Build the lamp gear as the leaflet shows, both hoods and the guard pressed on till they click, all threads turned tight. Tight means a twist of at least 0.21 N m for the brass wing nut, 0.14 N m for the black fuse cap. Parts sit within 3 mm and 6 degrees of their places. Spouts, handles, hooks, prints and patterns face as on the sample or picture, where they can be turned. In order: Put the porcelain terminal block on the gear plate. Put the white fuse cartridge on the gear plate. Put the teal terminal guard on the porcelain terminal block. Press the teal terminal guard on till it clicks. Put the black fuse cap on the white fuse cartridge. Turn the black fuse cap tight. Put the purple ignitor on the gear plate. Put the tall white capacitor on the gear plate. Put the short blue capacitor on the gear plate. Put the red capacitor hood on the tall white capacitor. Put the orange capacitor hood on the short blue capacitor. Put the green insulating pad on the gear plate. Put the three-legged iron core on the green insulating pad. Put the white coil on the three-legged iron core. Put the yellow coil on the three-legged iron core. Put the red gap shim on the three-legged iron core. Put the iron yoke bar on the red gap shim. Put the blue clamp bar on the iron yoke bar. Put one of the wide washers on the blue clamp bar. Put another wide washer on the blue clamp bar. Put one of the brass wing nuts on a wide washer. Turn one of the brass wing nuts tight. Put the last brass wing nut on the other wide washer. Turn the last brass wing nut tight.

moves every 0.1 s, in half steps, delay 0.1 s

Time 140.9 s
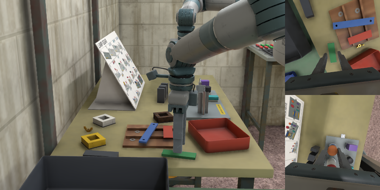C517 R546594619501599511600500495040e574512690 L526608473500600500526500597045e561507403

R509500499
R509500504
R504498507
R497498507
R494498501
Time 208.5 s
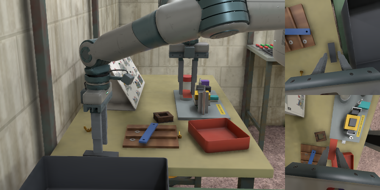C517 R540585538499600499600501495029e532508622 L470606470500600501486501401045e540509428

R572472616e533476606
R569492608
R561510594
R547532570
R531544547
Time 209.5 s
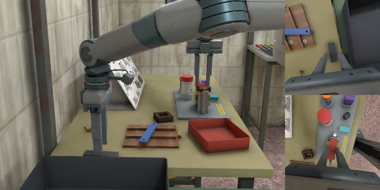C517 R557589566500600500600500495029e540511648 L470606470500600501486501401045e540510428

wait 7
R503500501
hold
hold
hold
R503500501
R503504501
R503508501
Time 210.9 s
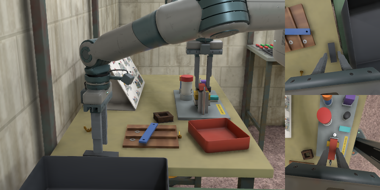C517 R557589566500600500600500495029e540511648 L470606470500600501486501401045e540510428

R503512501
R503512501
R501512502
R501514502
R501516502
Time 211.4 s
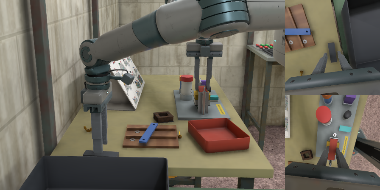C517 R557592566500600499600500495030e540514648 L470606470500600501486501401045e540510428

hold
hold
hold
R502506503503500501500
R502502503
R503496505507500500500
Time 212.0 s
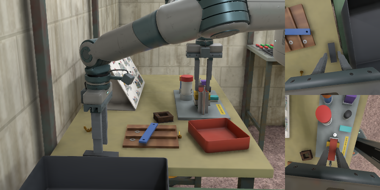C517 R557592566500600500600500496029e540514648 L470606470500600501486501401045e540510429

hold
R503498505
R502502503e498496497
R501508502e499498498
R501512502e501504497
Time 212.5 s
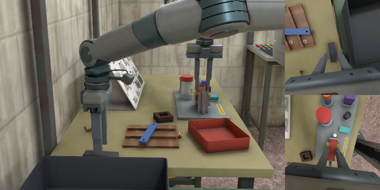C517 R557592566500600503600500495029e539513646 L470606470500600501486501401045e540510428

R501512502
hold
hold
hold
L501510502
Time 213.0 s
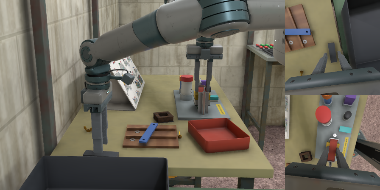C517 R557593566500600503600500496030e539513646 L470606470500600501486501401045e540509429

L503520501497500499500
L503530501
L503532501
L501526502
L501518502
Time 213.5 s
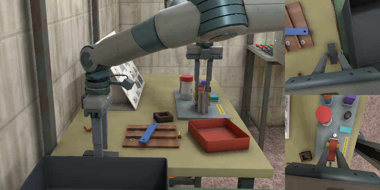C517 R557593566500600503600500496030e539513646 L470611470500600500486500401045e539513430

hold
hold
hold
L503498501500500500477
hold
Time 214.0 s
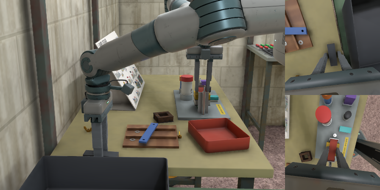C517 R557593566500600503600500496030e539513646 L470613470500600500486500401045e539513430

hold
hold
hold
L501498502500500500491
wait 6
R501504502
R501500502500500500510
hold
hold
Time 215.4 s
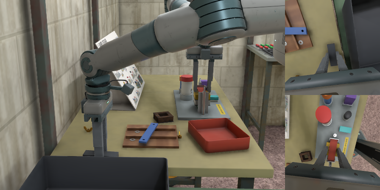C517 R557593566500600503600500496040e539513646 L470613470500600500486500401030e539513430

hold
R503494501
R503482501
R503466505
R501450521500502500500
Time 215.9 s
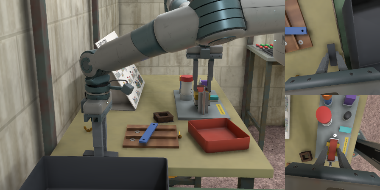C517 R557592567500600503600500496040e539513646 L470613470500600500486500401030e539513430

R498440543500506500500
R494442576498510501500
R491448601498512501500
R491460620498512501500e591472632
R491468629498512501500
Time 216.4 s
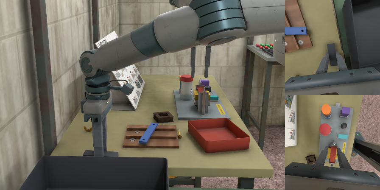C517 R555580582500600502599501489040e550504665 L470613470500600500486500401030e539513430

R491474632500512500500
R489476633500512500500
R489476633500514500500
R488476631500514500500
R490478627500512500500e626502585
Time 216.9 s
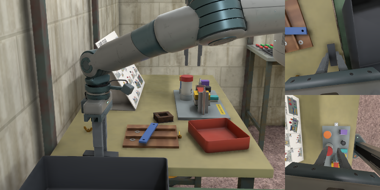C517 R552575607500600501598501481040e570503686 L470613470500600500486500401030e539514430

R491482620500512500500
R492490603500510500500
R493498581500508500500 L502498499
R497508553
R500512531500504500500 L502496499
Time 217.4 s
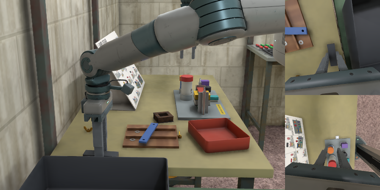C517 R550573630500600499596500474040e596505702 L470613470500600500486500401030e539514430

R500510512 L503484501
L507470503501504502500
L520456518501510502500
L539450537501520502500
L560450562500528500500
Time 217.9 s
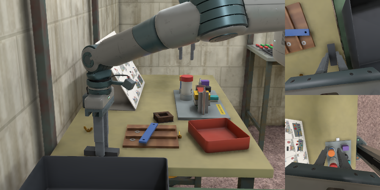C517 R550575632500600500596500473040e598506703 L473607473499600500481500402030e540510428

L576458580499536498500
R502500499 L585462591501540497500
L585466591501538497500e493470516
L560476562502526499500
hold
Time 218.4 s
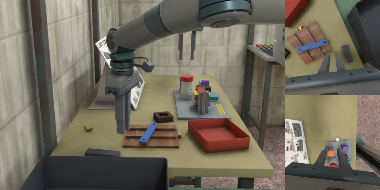C517 R550575632500600500596500473040e597506703 L488600490499600500457499410021e540503429

L511496507
hold
L501498497500500500524
L497498490500498500500
L486498480500494500500
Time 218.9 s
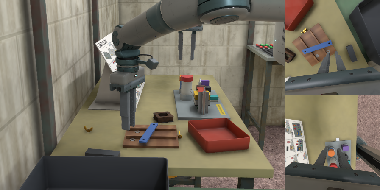C517 R550575632500600500596500473040e597506703 L489599491500600500456500410045e540503429

L469500465500488500500
L454502446500482500500
L441506433500476500500
L433508424500472500500
L440516431500472500500
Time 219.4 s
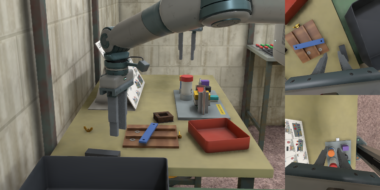C517 R550575632500600500596500473040e597506703 L479600480500600500468500405045e541505428

L451522446500476500500
L469526465
L484526481499492503500
L495518491
L501510497
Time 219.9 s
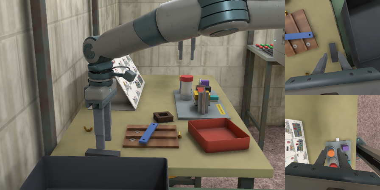C517 R550575632500600500596500473040e597506703 L472605473500600500479500402045e540509429

L502502499500500500500
hold
hold
hold
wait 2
L503498498
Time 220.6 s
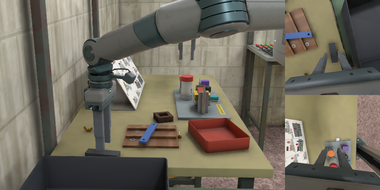C517 R550575632500600500596500473040e597506703 L472606473500600500479500402045e540510429

hold
hold
L503498498
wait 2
L502500499
L500510496500498500500
L496520493
L496530493
L497532495501498502500
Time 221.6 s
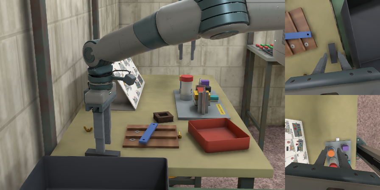C517 R550575632500600500596500473040e597506703 L472608472500600500479500402045e540512429

L501526497
L503518498
L503510498
hold
hold
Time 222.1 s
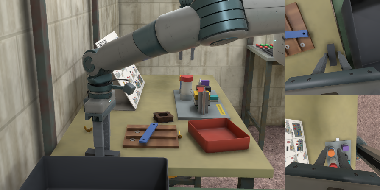C517 R550575632500600500596500473040e597506703 L472613472500600500480500402045e539514429

hold
L502498499500500500477
hold
hold
hold
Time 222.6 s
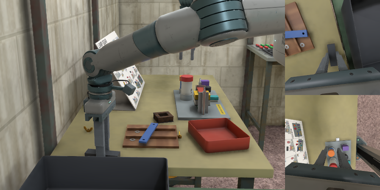C517 R550575632500600500596500473040e597506703 L471613472500600500480500402030e539514429

hold
L502498499498500501491
L503490501
L504476502498502501500
L512462512500506500500
L528452527500514500500e500468500
L549450550500522500500e502462499
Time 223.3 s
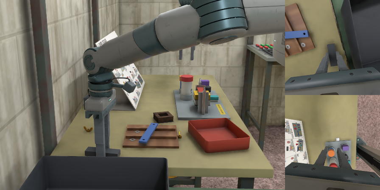C517 R550575632500600500596500473040e597506703 L472611472499600500479500402030e540512429

L568452571500532500500
L581456584502536499500
L588458592501538497500
L589460594501540497500
L591460597499540498500
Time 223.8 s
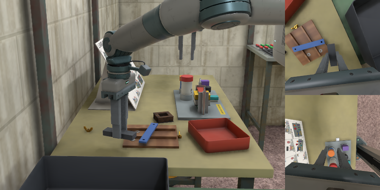C517 R550575632500600500596500473040e597506703 L485602486499600500459499409030e541505428

L593460596500540500500e487470529
L591460597500540500500e483470538
L593460596502540499500e482468544
L592460594502540499500
L593460596502540499500
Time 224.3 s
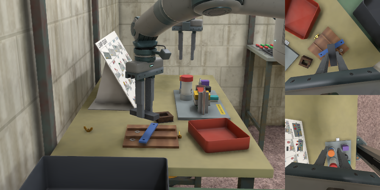C517 R550575632500600500596500473040e597506703 L503594507499600499434499425030e538498434

L592460594499540498500
L590460595499540498500
L591460597502540499500
L593462596502540499500e478474583
L592462594502540499500e480472591
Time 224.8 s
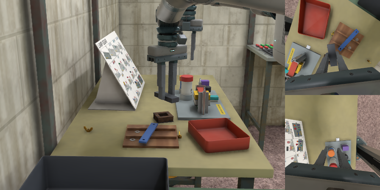C517 R550575632500600500596500473040e597506703 L524586530499600500414499449030e532491451

L591462592500540500500e482472597
L592462594500540500500e484478601
L592468594500540500500e488480608
L593476596502540499500e491486613
L588492592502540499500e493496612
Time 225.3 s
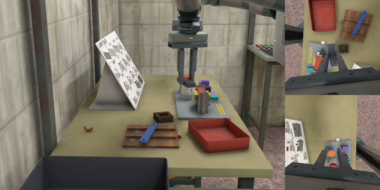C517 R550575632500600500596500473040e597506703 L541579548499600499403499474030e529486468

L580508583502536499500e494510606
L564528564502532499500e495524589
L545542543502526499500
L528546523500518500500
L515538510500510500500
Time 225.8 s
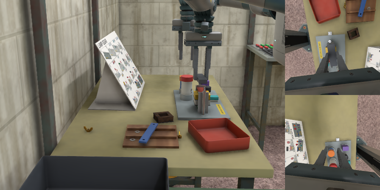C517 R550575632500600499596500473040e597506702 L555582565500600500400500499030e528488489

L507524503
hold
hold
hold
hold
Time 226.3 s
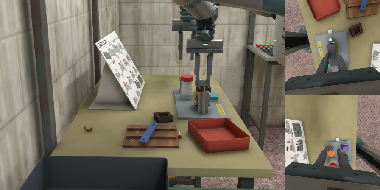C517 R550575632500600500596500473040e597506702 L557588566500600500400500504030e527492492

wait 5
L502498496
hold
hold
L501496497
hold
hold
hold
L503496498500502500500
L502498496
L502500496502502499500
L501504497
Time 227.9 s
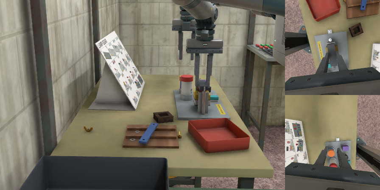C517 R550575632500600500596500473040e597506702 L557588566500600500400500504030e527492492

L502506499
L502508499
L503510498
L503510498
L503508498
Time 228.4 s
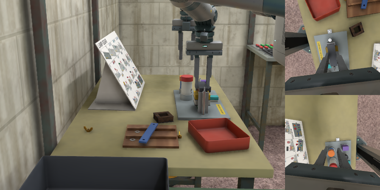C517 R550575632500600500596500473040e597506702 L557590566500600500400500505030e527494492

hold
L501500497
hold
hold
hold
R502494511 L503498498500500500510
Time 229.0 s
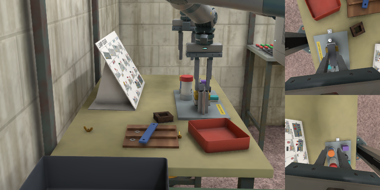C517 R550575632500600500596500473040e597506702 L557592566500600500400500505030e527495492

R504490526 L503496498
R506484548 L502482499
R506482564 L501466497
R506488569 L495450491
R506498560 L487444482500502500500
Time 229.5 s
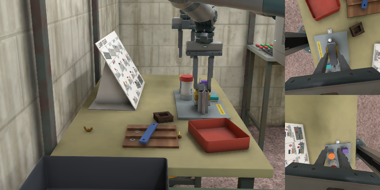C517 R550573639500600499596500473040e604507705 L557589566500600500400500505040e527494491

R503508540503500501500 L467452464500504500500
R502512522 L445466444500506500500e504478430
L428482422500508500500
L417494408500510500500
L415506397500510500500
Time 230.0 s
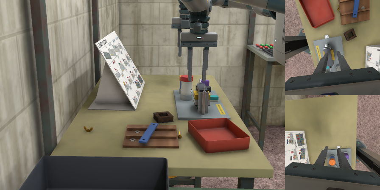C517 R550575648500600500596500473040e611509707 L549581558500600500400500508040e528488479

L414516393500512500500
L416522392498512501500
L416526392498512501500e521522396
L415528394499512503500
L414532395499512503500
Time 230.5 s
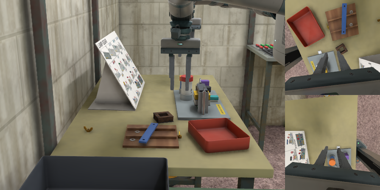C517 R550575648500600500596500473040e611509707 L531584536501600500401501516040e531492454

L415538397501512502500
L416542399500510500500
L423546406498510501500
L434548418498510501500e516528457
L452552440
